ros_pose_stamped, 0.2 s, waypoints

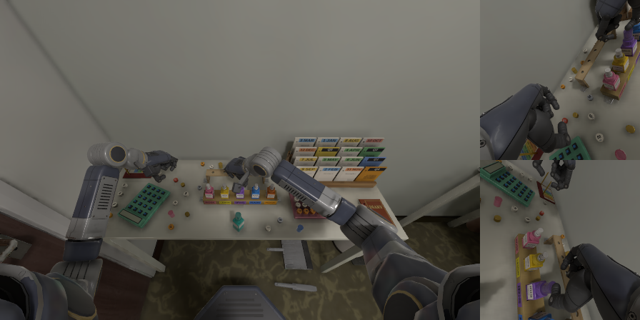R 518 14 120, 10 -5 -99, 64 77 3, 16, tips 18 24 110, 17 67 108, 7 43 74, -10 40 66, -21 39 60. L 521 279 154, 0 0 -100, -87 49 0, 14, tips 17 -26 106, 17 -68 108, 7 -43 74, -10 -40 65, -22 -39 59. Base. Head 0 48. Camera 113 1 694, 67 0 -74, 0 -100 0
right_pose: {position: {x: 0.5176, y: 0.0140, z: 0.1203}, orientation: {x: 0.340, y: 0.939, z: -0.006, w: 0.055}}
right_gripper: {position: 0.0162}
right_thumb: {thumb_x: 0.0178, thumb_y: 0.0240, thumb_z: 0.1099}
right_index: {index_x: 0.0172, index_y: 0.0673, index_z: 0.1075}
right_middle: {middle_x: 0.0066, middle_y: 0.0431, middle_z: 0.0743}
right_ring: {ring_x: -0.0097, ring_y: 0.0400, ring_z: 0.0660}
right_little: {little_x: -0.0210, little_y: 0.0389, little_z: 0.0596}
left_pose: {position: {x: 0.5213, y: 0.2788, z: 0.1535}, orientation: {x: 0.503, y: -0.864, z: 0.001, w: 0.000}}
left_gripper: {position: 0.0142}
left_thumb: {thumb_x: 0.0171, thumb_y: -0.0264, thumb_z: 0.1063}
left_index: {index_x: 0.0171, index_y: -0.0679, index_z: 0.1078}
left_middle: {middle_x: 0.0065, middle_y: -0.0433, middle_z: 0.0743}
left_ring: {ring_x: -0.0100, ring_y: -0.0398, ring_z: 0.0654}
left_little: {little_x: -0.0216, little_y: -0.0395, little_z: 0.0592}
base: {forward: 0.0000, left: 0.0000, turn_left: 0.000}
head: {pan: 0.001, tilt: 0.837}

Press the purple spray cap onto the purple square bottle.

right_pose: {position: {x: 0.5168, y: 0.0136, z: 0.1256}, orientation: {x: 0.340, y: 0.939, z: -0.006, w: 0.055}}
right_gripper: {position: 0.0240}
right_thumb: {thumb_x: 0.0168, thumb_y: 0.0180, thumb_z: 0.1079}
right_index: {index_x: 0.0162, index_y: 0.0713, index_z: 0.1075}
right_middle: {middle_x: 0.0066, middle_y: 0.0431, middle_z: 0.0744}
right_ring: {ring_x: -0.0098, ring_y: 0.0399, ring_z: 0.0659}
right_little: {little_x: -0.0208, little_y: 0.0388, little_z: 0.0597}
left_pose: {position: {x: 0.5213, y: 0.2786, z: 0.1532}, orientation: {x: 0.503, y: -0.864, z: 0.000, w: 0.001}}
left_gripper: {position: 0.0143}
left_thumb: {thumb_x: 0.0170, thumb_y: -0.0263, thumb_z: 0.1062}
left_index: {index_x: 0.0169, index_y: -0.0679, index_z: 0.1077}
left_middle: {middle_x: 0.0065, middle_y: -0.0434, middle_z: 0.0737}
left_ring: {ring_x: -0.0101, ring_y: -0.0398, ring_z: 0.0655}
left_little: {little_x: -0.0211, little_y: -0.0396, little_z: 0.0591}
base: {forward: -0.0001, left: 0.0001, turn_left: 0.000}
head: {pan: -0.001, tilt: 0.837}
